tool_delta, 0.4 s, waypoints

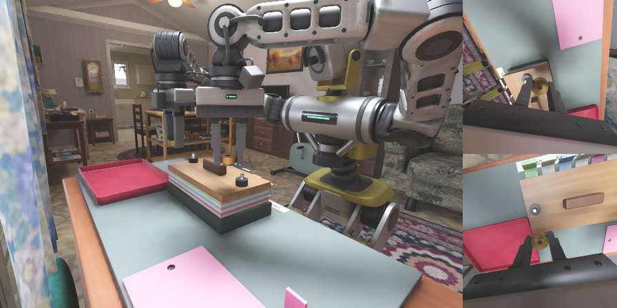R -133 109 552, 0 100 1, 65 0 -76, 31. L -3 108 409, 0 100 0, -99 0 -15, 29. Base. Camera 255, 1 24 97, 100 -2 0

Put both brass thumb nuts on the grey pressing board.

R454499508500500596469 L517531500500500592471 B500500500
